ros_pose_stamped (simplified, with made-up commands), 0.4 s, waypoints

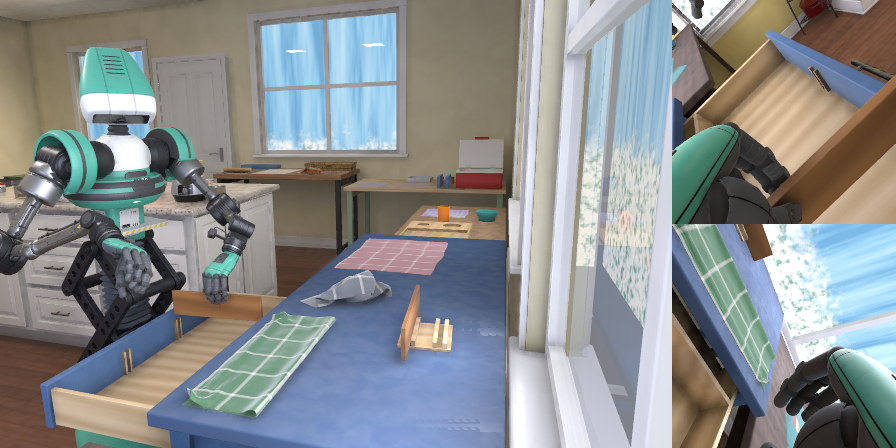R 492 -389 959, 36 -48 -80, 93 25 27, 32, tips 15 23 124, 20 70 125, 4 71 125, -12 71 121, -28 73 109. L 476 -95 836, -1 -4 -100, 2 100 -4, 4, tips 14 -37 124, 19 -57 125, 6 -54 126, -12 -51 121, -28 -53 110. Base. Camera 1431 -1134 1329, -46 86 -20, 88 47 -3
right_pose: {position: {x: 0.4922, y: -0.3892, z: 0.9592}, orientation: {x: 0.608, y: 0.728, z: -0.072, w: 0.309}}
right_gripper: {position: 0.0320}
right_thumb: {thumb_x: 0.0150, thumb_y: 0.0234, thumb_z: 0.1242}
right_index: {index_x: 0.0204, index_y: 0.0701, index_z: 0.1249}
right_middle: {middle_x: 0.0044, middle_y: 0.0707, middle_z: 0.1249}
right_ring: {ring_x: -0.0124, ring_y: 0.0712, ring_z: 0.1214}
right_little: {little_x: -0.0277, little_y: 0.0726, little_z: 0.1092}
left_pose: {position: {x: 0.4758, y: -0.0952, z: 0.8364}, orientation: {x: -0.011, y: -1.000, z: 0.018, w: 0.007}}
left_gripper: {position: 0.0037}
left_thumb: {thumb_x: 0.0144, thumb_y: -0.0370, thumb_z: 0.1239}
left_index: {index_x: 0.0188, index_y: -0.0568, index_z: 0.1248}
left_middle: {middle_x: 0.0058, middle_y: -0.0545, middle_z: 0.1255}
left_ring: {ring_x: -0.0123, ring_y: -0.0508, ring_z: 0.1209}
left_little: {little_x: -0.0276, little_y: -0.0527, little_z: 0.1096}
base: {forward: 0.0000, left: 0.0000, turn_left: 0.000}

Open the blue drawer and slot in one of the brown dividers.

right_pose: {position: {x: 0.4921, y: -0.3893, z: 0.9593}, orientation: {x: 0.608, y: 0.727, z: -0.071, w: 0.309}}
right_gripper: {position: 0.0324}
right_thumb: {thumb_x: 0.0152, thumb_y: 0.0234, thumb_z: 0.1240}
right_index: {index_x: 0.0204, index_y: 0.0707, index_z: 0.1250}
right_ring: {ring_x: -0.0124, ring_y: 0.0715, ring_z: 0.1214}
right_little: {little_x: -0.0276, little_y: 0.0727, little_z: 0.1092}
left_pose: {position: {x: 0.4746, y: -0.0954, z: 0.8273}, orientation: {x: -0.011, y: -1.000, z: 0.018, w: 0.008}}
left_gripper: {position: 0.0000}
left_thumb: {thumb_x: 0.0127, thumb_y: -0.0720, thumb_z: 0.1059}
left_index: {index_x: 0.0196, index_y: -0.0353, index_z: 0.1142}
left_middle: {middle_x: 0.0054, middle_y: -0.0454, middle_z: 0.1214}
left_ring: {ring_x: -0.0124, ring_y: -0.0472, ring_z: 0.1188}
left_little: {little_x: -0.0272, little_y: -0.0531, little_z: 0.1096}
base: {forward: -0.0001, left: 0.0000, turn_left: 0.000}
